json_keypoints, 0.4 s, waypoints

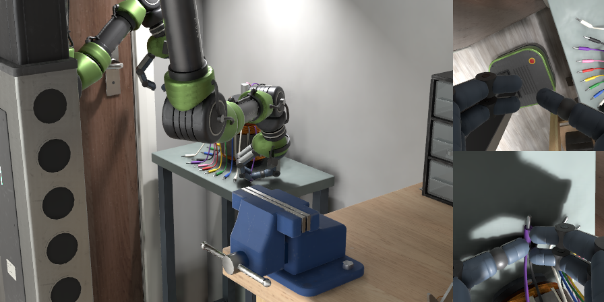R 463 55 5, -19 47 -86, -86 33 38, 0, tips 0 -8 130, 12 10 131, -12 7 131. L 334 273 209, -18 8 -98, 86 -47 -19, 13, tips 0 16 130, 12 -14 131, -12 -14 131. Base. Camera -619 -1353 672, 55 77 -32, 81 -59 -1
{"right": {"points": [486.7, -1.4, 108.4, 471.9, 52.0, 1.4, 454.7, 58.6, 9.0], "thumb": [0.0, -8.2, 129.6], "index": [11.5, 9.7, 130.8], "middle": [-11.5, 7.1, 130.7]}, "left": {"points": [355.1, 262.9, 326.7, 348.4, 264.7, 205.7, 319.6, 280.3, 212.1], "thumb": [0.0, 16.0, 129.7], "index": [11.5, -14.4, 130.8], "middle": [-11.5, -14.4, 130.8]}, "base": [0.0, 0.0, 0.000]}

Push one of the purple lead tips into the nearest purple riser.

{"right": {"points": [490.2, -3.1, 107.2, 475.3, 50.3, 0.2, 458.1, 56.9, 7.8], "thumb": [0.0, -5.2, 127.3], "index": [11.5, 6.2, 129.5], "middle": [-11.5, 5.0, 129.5]}, "left": {"points": [355.6, 262.9, 326.5, 348.9, 264.7, 205.6, 320.1, 280.4, 212.0], "thumb": [0.0, 16.2, 130.0], "index": [11.5, -14.5, 130.7], "middle": [-11.5, -14.5, 130.7]}, "base": [-0.1, 0.0, 0.000]}
